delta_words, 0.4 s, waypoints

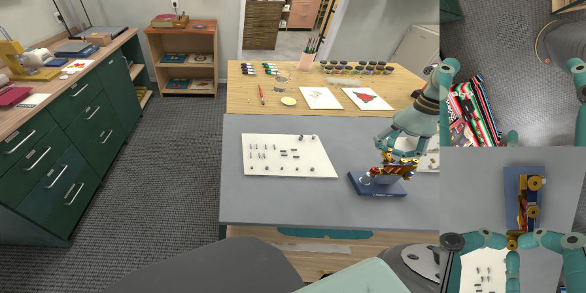R 517 414 395, 0 100 0, -55 0 -83, 16, tips 0 -16 133, 14 8 133, -14 8 133. L -519 167 78, 0 100 0, 95 0 31, 142, tips 0 82 147, 71 -41 147, -71 -41 147. Base. Head -18 45. Camera 565, 0 71 70, 100 0 0

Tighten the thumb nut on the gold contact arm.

R down 2 away 1 ccw 51 open 1t500500500i500500500m500500500 L right 0 tipaway 0 B500500500 E501500
